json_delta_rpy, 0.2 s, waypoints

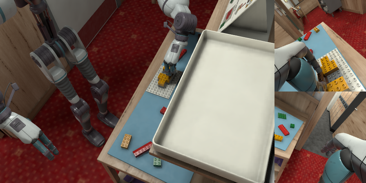R 427 -436 249, 1 1 -100, 100 1 1, 119, tips 21 -14 152, 30 130 154, 6 130 155. L 553 239 80, 0 -3 -100, -22 98 -3, 13, tips 21 -35 153, 23 -81 154, 9 -56 78. Base. Camera 1048 -470 1096, -44 40 -80, 78 62 -12

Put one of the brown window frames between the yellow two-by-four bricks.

{"right": {"position": {"x": 0.6, "y": 0.1, "z": -0.1}, "rotation": {"roll": -0.3, "pitch": 0.4, "yaw": -0.7}, "thumb": {"thumb_x": -0.1, "thumb_y": 0.1, "thumb_z": 0.0}, "index": {"index_x": 0.0, "index_y": -0.1, "index_z": 0.0}}, "left": {"position": {"x": -0.1, "y": 0.1, "z": -9.0}, "rotation": {"roll": 0.2, "pitch": 0.3, "yaw": 0.0}, "grip": 0.00, "thumb": {"thumb_x": 2.4, "thumb_y": -17.9, "thumb_z": -4.5}, "index": {"index_x": 2.6, "index_y": 17.9, "index_z": -5.1}, "middle": {"middle_x": 0.0, "middle_y": 1.0, "middle_z": 0.8}}, "base": {"forward": -0.5, "left": -0.4, "turn_left": 0.0}}
